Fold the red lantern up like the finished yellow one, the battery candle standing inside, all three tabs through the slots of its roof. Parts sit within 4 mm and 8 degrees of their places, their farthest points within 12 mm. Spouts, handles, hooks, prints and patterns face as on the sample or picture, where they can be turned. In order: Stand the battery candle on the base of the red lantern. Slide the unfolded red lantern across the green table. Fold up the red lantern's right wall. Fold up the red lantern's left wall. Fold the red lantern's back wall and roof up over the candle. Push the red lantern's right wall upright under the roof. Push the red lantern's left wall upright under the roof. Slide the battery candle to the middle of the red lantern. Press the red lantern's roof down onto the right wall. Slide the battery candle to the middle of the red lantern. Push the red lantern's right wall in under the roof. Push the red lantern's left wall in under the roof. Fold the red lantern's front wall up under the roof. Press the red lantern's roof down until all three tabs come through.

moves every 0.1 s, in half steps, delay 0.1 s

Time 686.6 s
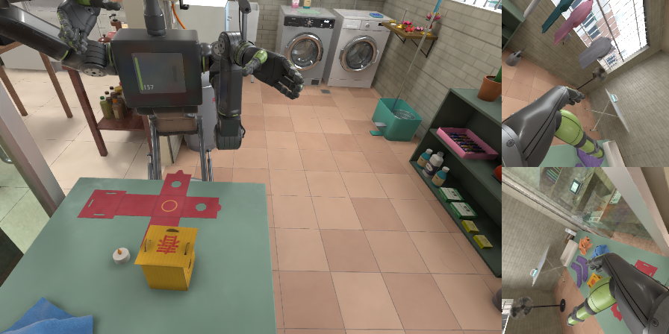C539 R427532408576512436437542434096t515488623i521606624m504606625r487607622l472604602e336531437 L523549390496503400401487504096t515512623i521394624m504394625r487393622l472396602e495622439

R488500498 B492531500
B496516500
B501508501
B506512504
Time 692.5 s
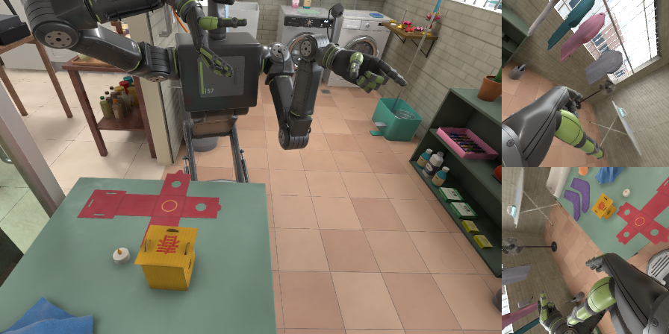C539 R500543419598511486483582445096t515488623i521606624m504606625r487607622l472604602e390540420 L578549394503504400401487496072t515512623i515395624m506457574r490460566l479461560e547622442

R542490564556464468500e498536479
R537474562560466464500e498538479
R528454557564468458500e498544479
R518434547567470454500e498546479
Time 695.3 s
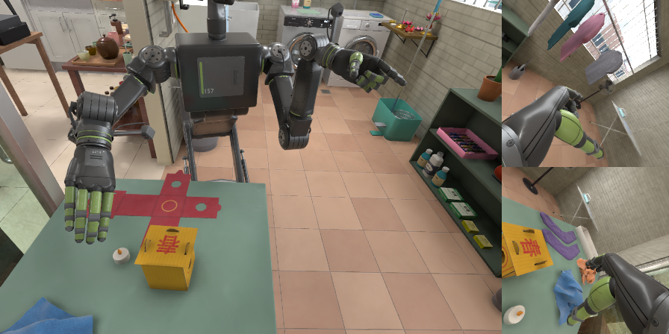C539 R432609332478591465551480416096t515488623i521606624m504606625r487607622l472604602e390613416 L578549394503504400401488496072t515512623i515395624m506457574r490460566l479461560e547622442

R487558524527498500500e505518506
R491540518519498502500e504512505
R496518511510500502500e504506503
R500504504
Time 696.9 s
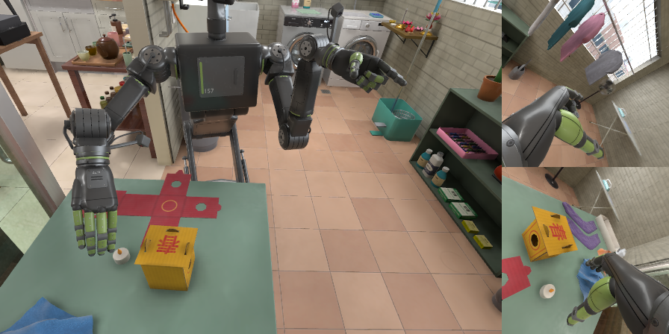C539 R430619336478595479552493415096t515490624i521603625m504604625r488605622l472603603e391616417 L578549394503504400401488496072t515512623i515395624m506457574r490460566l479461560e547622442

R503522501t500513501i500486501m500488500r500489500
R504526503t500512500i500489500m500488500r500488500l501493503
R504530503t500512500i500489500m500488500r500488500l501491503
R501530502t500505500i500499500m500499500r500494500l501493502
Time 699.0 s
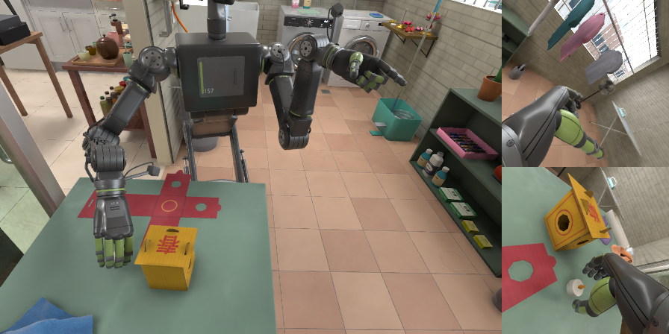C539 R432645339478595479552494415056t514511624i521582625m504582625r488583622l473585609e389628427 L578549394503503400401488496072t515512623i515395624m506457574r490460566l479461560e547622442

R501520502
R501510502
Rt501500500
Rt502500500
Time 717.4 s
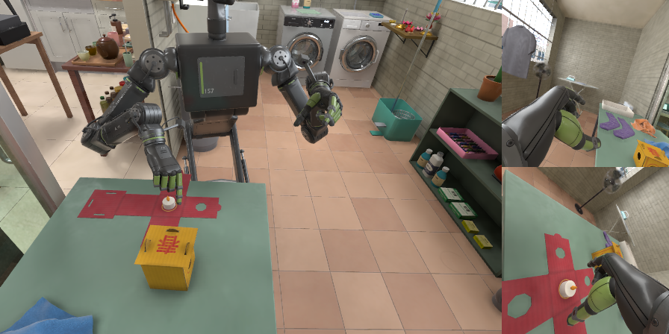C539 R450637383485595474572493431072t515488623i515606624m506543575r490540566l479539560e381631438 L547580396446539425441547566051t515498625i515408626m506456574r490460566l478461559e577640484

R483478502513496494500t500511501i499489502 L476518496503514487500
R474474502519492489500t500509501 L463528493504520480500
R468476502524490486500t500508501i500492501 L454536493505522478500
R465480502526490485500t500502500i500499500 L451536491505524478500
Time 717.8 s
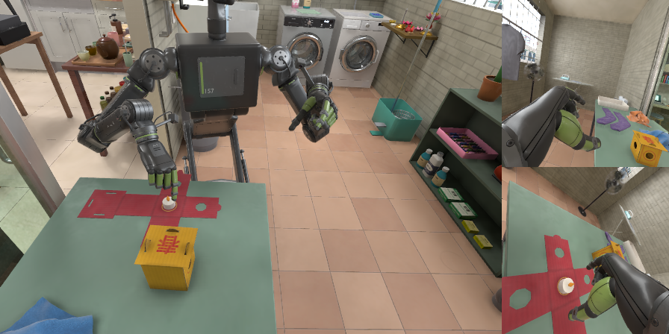C539 R446633383492598484575496434057t515497624i515596625m506543575r490540566l479539560e376627438 L541586395443547433455551573051t515498625i515408626m506456574r490460566l478461559e580639485

R468486502526490485500t500512501i501490501m500500498r500500499l500500499 L451536491504526476500
R470490502526490485500t500503500i500498500m500501500r499500500 L451534491506526475500
R471494501526490485500t501512501i501488501m500500499r500500499 L451534491506526477500
R478498500521492488500t500497499i500503499m500500501r500500501 L451534491504526476500
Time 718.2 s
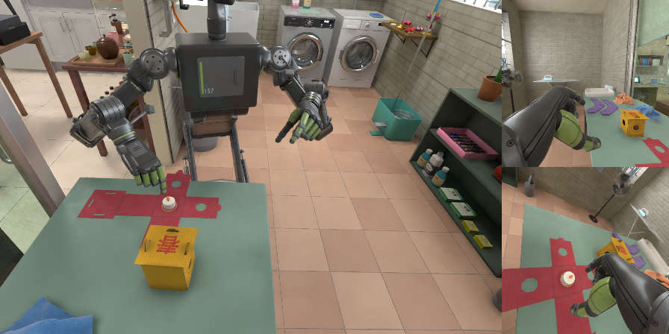C539 R440630384504600504580499440048t515504625i515590626m506544574r490540566l479539559e373624439 L530594393442561446480554582051t515498625i515408626m506456574r490460566l478461559e583635482

R483500502515494490500 L451534491504524476500
Rl500500501 L451532491505524478500
Rt500497500 L449532492506526477500
R501498502500500500500 L449534492506526475500
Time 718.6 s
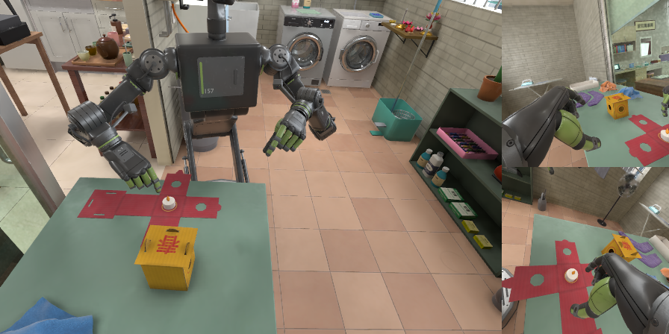C539 R437630385510598514582499443051t515502624i515592625m506543574r490540566l478539560e373624440 L519603391445573460506552586051t515498625i515408626m506456574r490460566l478461559e583631475

L449534492504526476500
L449536492504526476500
L449536492505524478500
L448536494505524478500
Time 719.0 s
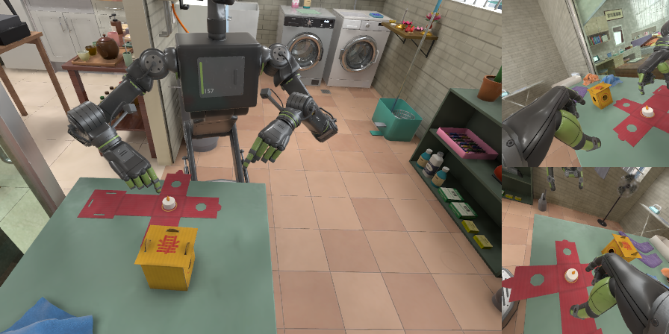C539 R437630385511598514582499443052t515501624i515592625m506543574r490540567l478539560e373624440 L508612389453584473532545584051t515498625i515408626m506456574r490460566l478461559e579628466

L448538494504526476500
L449540492504526476500
L448542490504524476500
L447542492505524478500
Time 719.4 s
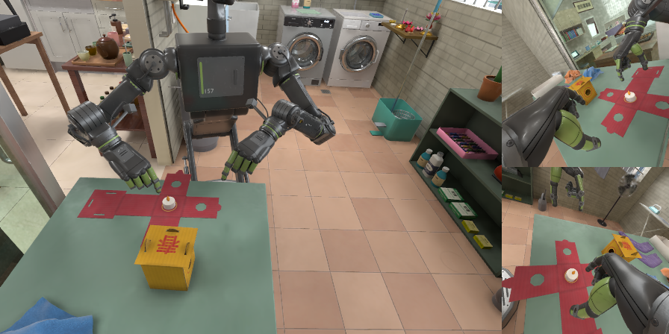C539 R437630385511598514582499443052t515501624i515592625m506543574r490540567l478539560e373624440 L496622387466593484555533577051t515498625i515408626m506456574r490460566l478461559e573624457

L448544494506526477500
L447548492504526476500
L447550492504524476500
L447552492504524476500
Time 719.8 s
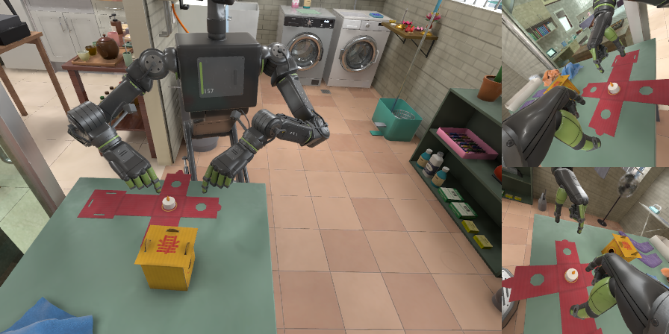C539 R437630385510598514582499443052t515501624i515592625m506543574r490540567l478539560e373624440 L485633385482598493574518565051t515498625i515408626m506456574r490460566l478461559e563621447

L448552494505524478500
L457546494504520480500
L469534495502514486500
R502496504 L485516501499508494500
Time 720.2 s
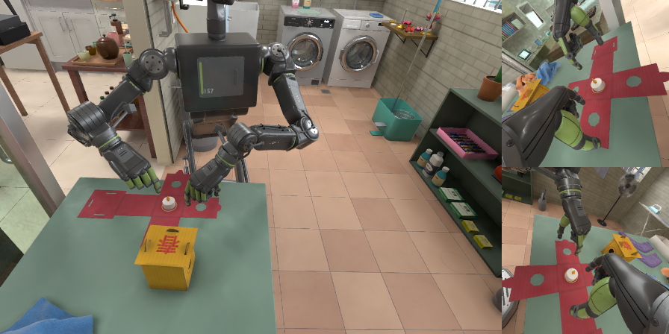C539 R437630385510598514582499443052t515501624i515592625m506543574r490540567l478539560e373624440 L475644383498600499585502552051t515498625i515408626m506456574r490460566l478461559e552618441

hold
hold
hold
L505504497
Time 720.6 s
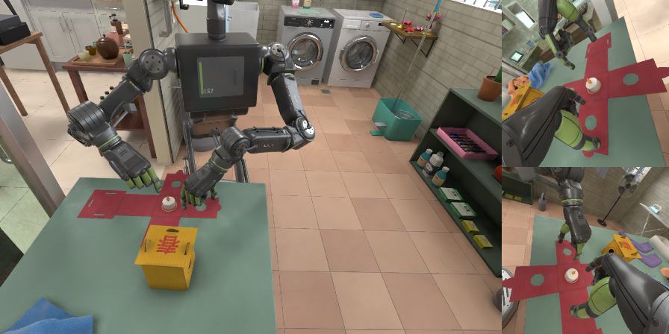C539 R437630385510598514582499443052t515501624i515592625m506543574r490540567l478539560e373624440 L474645383499600499586501550051t515498625i515408626m506456574r490460566l478461559e551618441

L508510494500498500500
L507510496
L504508500
L501504502
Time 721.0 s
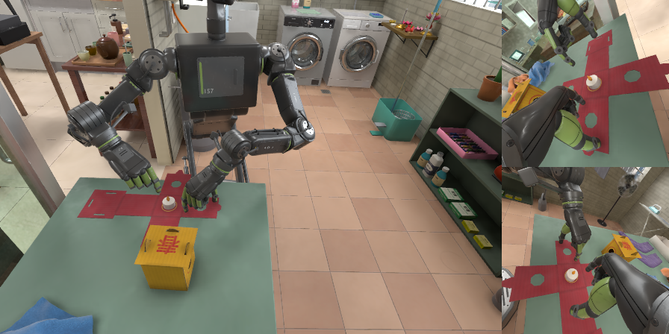C539 R437630385511598514582499443052t515501624i515592625m506543574r490540567l478539560e373624440 L475647382499600499586501551051t515498625i515408626m506456574r490460566l478461559e552619442

L504504503t499500499
L516504505500498500500
L532504511500496500500
L550504516500494500500t499502500
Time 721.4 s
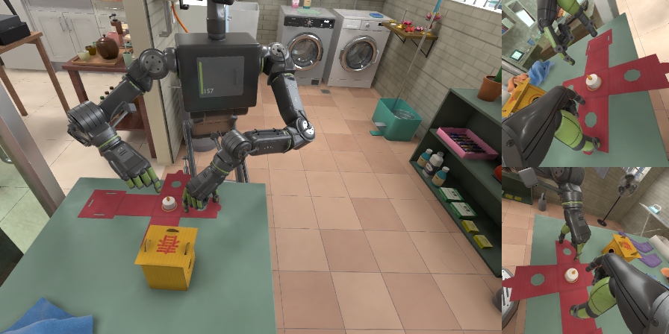C539 R436630385511598514582499443052t515501624i515592625m506543574r490540567l478539560e373624440 L477647382500600499585501552049t516496624i515408626m506456574r490460566l478461559e554619443

L562504521500492500500t499503500
L567502523500490500500
L567500523500490500500
L566500521500492500500i499501500
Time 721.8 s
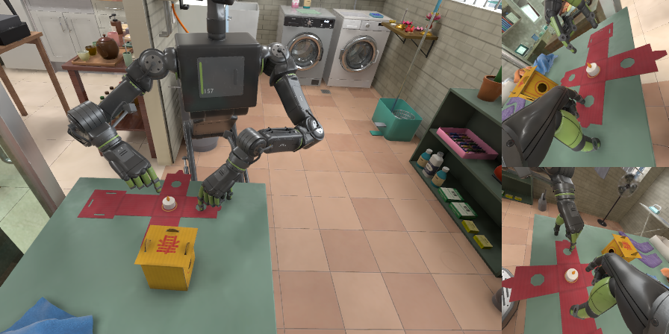C539 R437630385511598514582499443052t515501624i515592625m506543574r490540567l478539560e373624440 L489648386500600498582501557052t515499624i515407626m506456574r490460566l478461559e565622449

L566500521500490500500
L567500523502490499500
L564500522502492499500
L551500517500494500500
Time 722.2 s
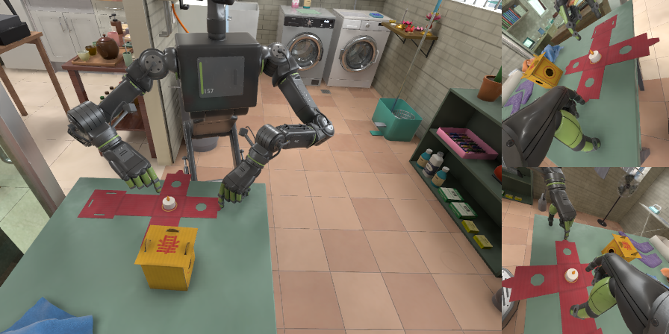C539 R437630385511598514582499443052t515501624i515592625m506543574r490540567l478539560e373624440 L504648390500600499578501563051t515499624i515408626m506456574r490460566l478461559e576622457

L536500514500494500500
L520500508
hold
Lt500501501
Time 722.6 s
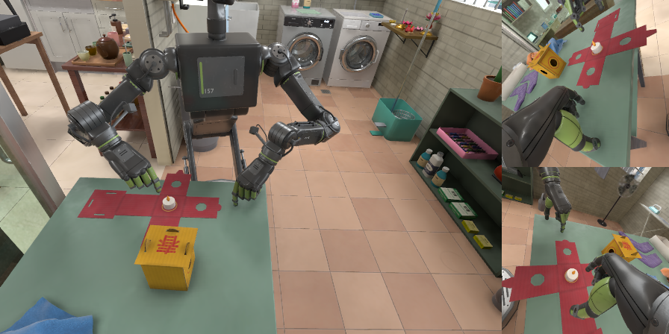C539 R437630385511598514582499443052t515501624i515592625m506543574r490540567l478539560e372624440 L510648393500600499576501566051t515498624i515408626m506456574r490460566l478461559e579622460

hold
L501498502500502500500
L499494498503510496500
L499486494507518492500
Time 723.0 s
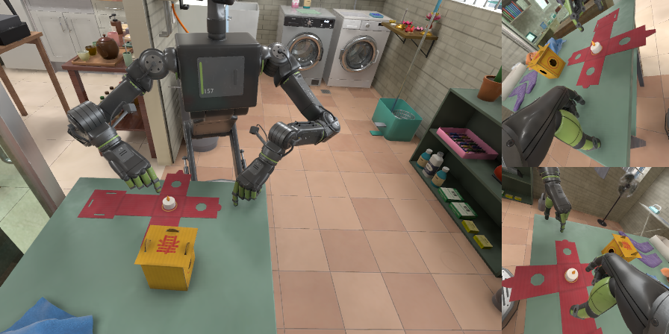C539 R437630385510598514582499443052t515501624i515592625m506543574r490540567l478539560e372624440 L510648392501600500578499563052t515499625i515408626m506456574r490460566l478461559e578621459

L496482493508522489500t500500499
L491482491508520489500
L470480493505512493500
L444482494
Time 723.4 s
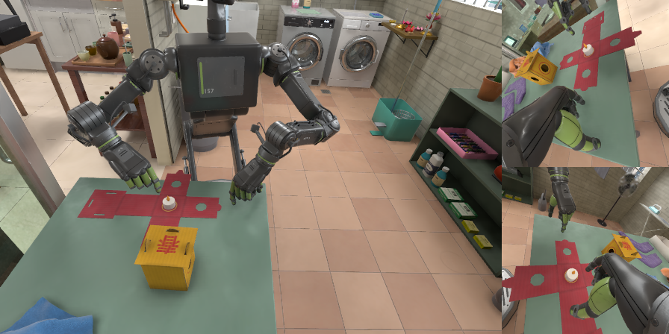C539 R437630385510598514582499443052t515501624i515592625m506543574r490540567l478539560e372624440 L507644390509599506585489552052t515499624i515408626m506456574r490460566l478461559e573616451

L430488494
L425492492
L430500494
L442506495
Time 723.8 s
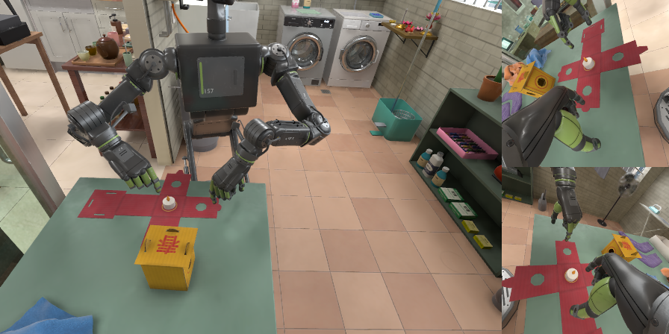C539 R437630385511598514582499443052t515501624i515592625m506543574r490540567l478539560e372624440 L491643388509599506585489552052t515499624i515408626m506456574r490460566l478461559e562616444

L465510497
L485512501
L496514502
L501512502
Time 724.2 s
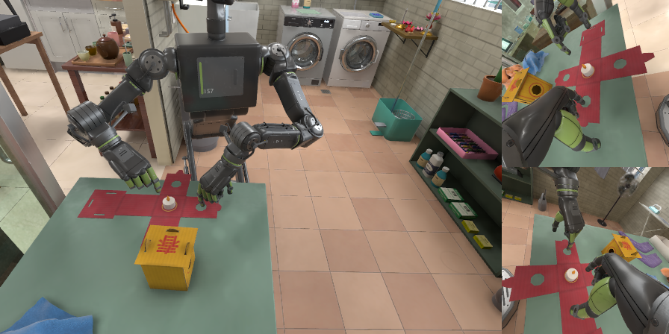C539 R437630385510598514582499443052t515501624i515592625m506543574r490540567l478539560e373624440 L486646388509599506585489552052t515499624i515408626m506456574r490460566l478461559e558617443

L501506502
hold
Li501500500
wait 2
L508500507
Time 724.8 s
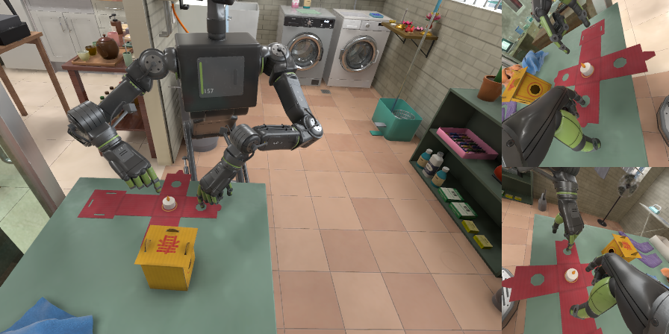C539 R437630385511598514582499443052t515501624i515592625m506543574r490540567l478539560e373624440 L486647387509599505585490552052t515499624i515408626m506456574r490460566l478461559e558617443

L513500509i500499499
L519500511
L523500511i500501500
L533500513
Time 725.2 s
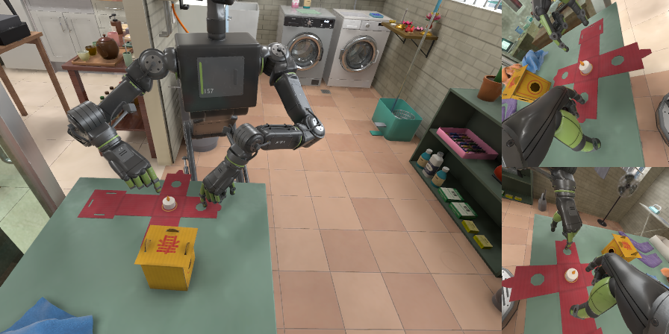C539 R437630385511598514582499443052t515501624i515592625m506543574r490540567l478539560e373624440 L489647389509599505585490552053t515499624i515406625m506456574r490460566l478461559e561618445

L546500516
L556500519i500503501
L562500521i500504501e549496527
L562500521
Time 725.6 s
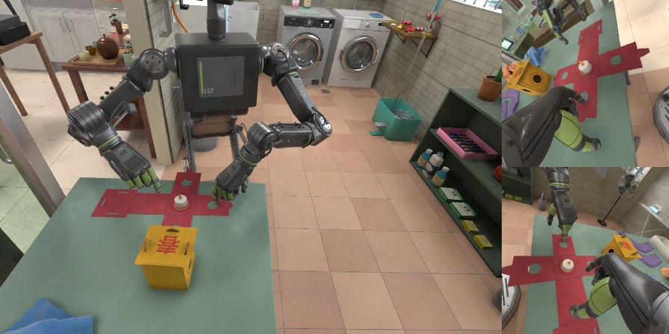C539 R437630385511598514582499443052t515501624i515592625m506543574r490540567l478539560e373624440 L500647393509600505585490552053t515499624i515406625m506456574r490460566l478461559e571618450

L562500521
L562500521i500504500
L562500521
L558500518
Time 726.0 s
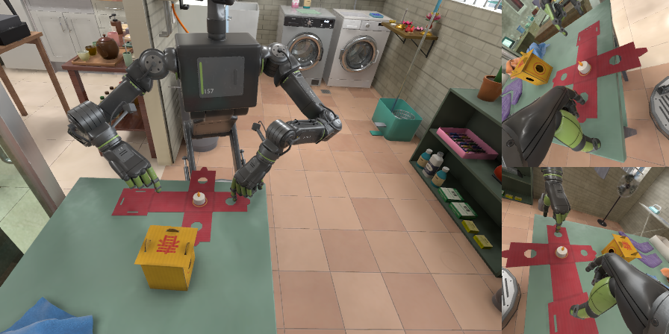C539 R437630385511598514582499443052t515501624i515592625m506543574r490540567l478539560e373624440 L513647397509600505585490552052t515499624i515409625m506456574r490460566l478461559e580618458

L551500517
L538500515
L527500509
L513500505i501501500
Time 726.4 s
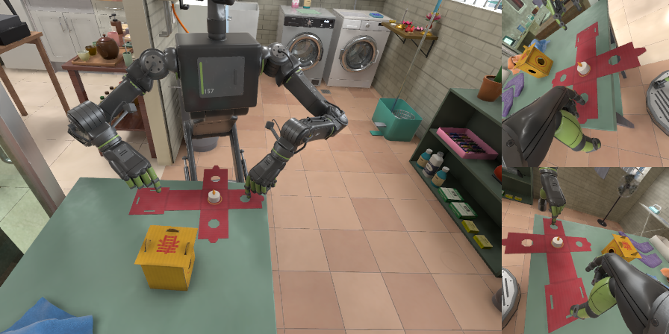C539 R437630385511598514582499443052t515501624i515592625m506543574r490540567l478539560e372624440 L522647400509599505585490552052t515499624i515409625m506456574r490460566l478461559e586617463

hold
hold
R518506514500502500500 L499498503i500501501
R536516524e514522506 L495494503t500497499i500504497
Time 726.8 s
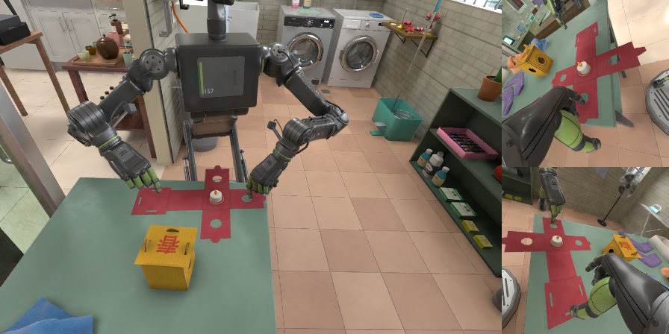C539 R438631386511598514581500442052t515501624i515592625m506543574r490540567l478539560e373625440 L522647400509599505585490552052t515499624i515409625m506456574r490460566l478461559e586617463

R552522539500504500500 L495484503t501491494i501513483
R562526550497506499500 L496474500498500501500t501487486
R567530554497506499500 L498478501495494504500t501489484i500506488
R566532552500506500500 L500490500494486505500t499497491i500501495
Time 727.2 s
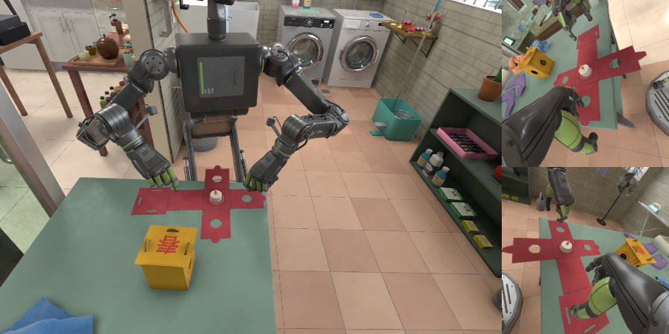C539 R451637395511599513579499439052t515501624i515592625m506543574r490540567l478539560e377631443 L521643400507600504584491553032t516486612i516422609m506456574r490460566l478461559e586616462

R569534546500506500500 L503496496491480509500t499500497i499499500
R569536537499506498500 L502498495489476514500t499497500i500504499m500500499r500500499l501500499
R558532527499504498500e542536508 L501508493487474515500t501498498i500501500m500500501l501500500
R544524516 L499516489486472513500t500496501i501505498m500500499l500500499
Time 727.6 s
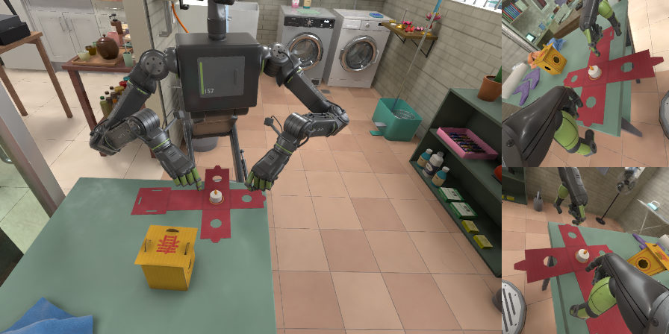C539 R465646403511599512577499436052t515501624i515592625m506543574r490540567l478539560e385639444 L521644398498600497574503568028t515484609i516424608m506456574r490460566l479461559e588619468

R524512508500502500500 L497524490490478512500t501500498i500498500m500500501l500500501
R506502504 L498528492493484508500i500498500
L498518496495490504500r500500501
hold
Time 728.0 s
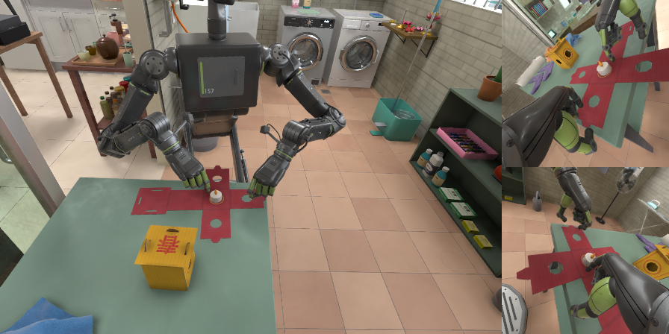C539 R468647404511599512576499435052t515501624i515592625m506543574r490540567l478539560e388640444 L520649395493599491564512576029t516484607i516423608m506456575r490460566l479461560e587624473

hold
hold
R507500496
R514500493
R514500493
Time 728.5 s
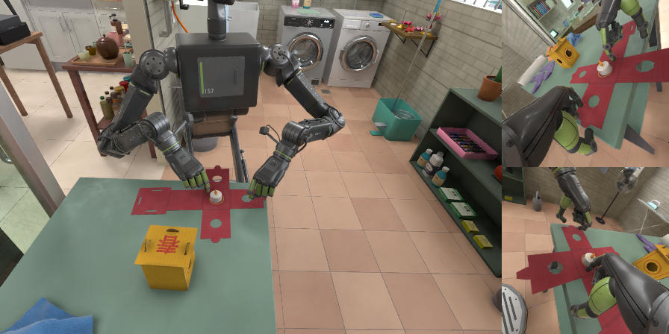C539 R469648403511599512576499435052t515501624i515592625m506543574r490540567l478539560e389641443 L520649395493599490564512576029t516484607i516423608m506456575r490460566l479461560e587624473

R508498494
R504498498
R498498501
R484496503
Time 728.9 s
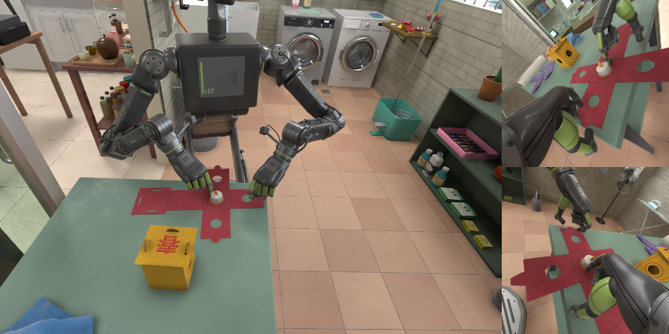C539 R471648402511599512576499435052t515501624i515592625m506543574r490540567l478539560e390641442 L520649395493599491564512576029t516484607i516423608m506456575r490460566l479461560e587624473

R469492500
R463488478
R462488454
R472494443
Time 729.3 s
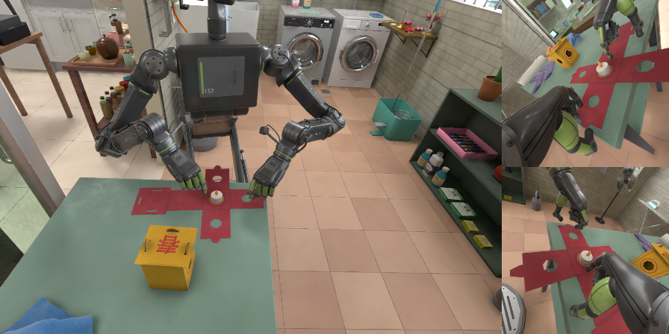C539 R464646398512599512576499435052t515501624i515592625m506543574r490540567l478539560e385638443 L520649395493599490564512576029t516484607i516423608m506456575r490460566l479461560e587624473

R482498444
R492500466
hold
hold
